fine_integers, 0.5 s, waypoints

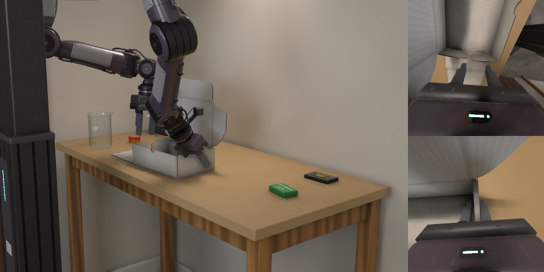R 410 -78 29, 63 6 -77, 12 -99 2, 17. L 335 153 98, -12 -2 -99, -97 -20 12, 45. Base. Camera -512 -1349 450, 57 79 -21, 81 -59 0
40979,-7783,2852,-29317,-1955,-10554,1653,33506,15309,9803,23601,-19322,-1193,4469,0,0,0

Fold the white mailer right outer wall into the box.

40946,-7620,2742,-29033,-1730,-10850,640,33377,21427,9436,28481,-11771,-818,0,9,8,0
